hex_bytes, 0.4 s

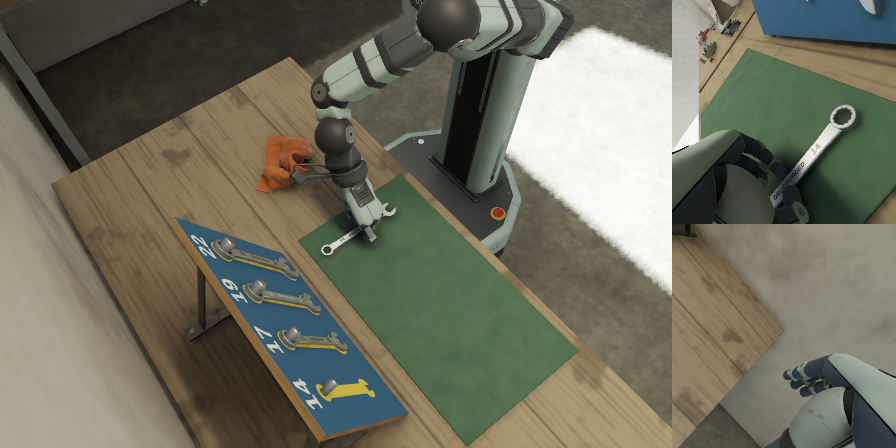R -252 689 963, 0 100 0, -81 0 -58, 81, tips 13 -10 103, 18 89 104, 3 90 105, -11 90 102. L 4 918 552, -3 100 6, -56 -7 82, 3, tips 15 -30 90, 15 -53 91, 5 -38 53, -8 -32 49. Base. Camera 918, -4 85 52, 100 4 0

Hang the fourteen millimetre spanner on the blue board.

7FC8028028008008000008008008008008008008008008008008008009535E850D81D95D815FFF800800800800800800800800800800800800800800800
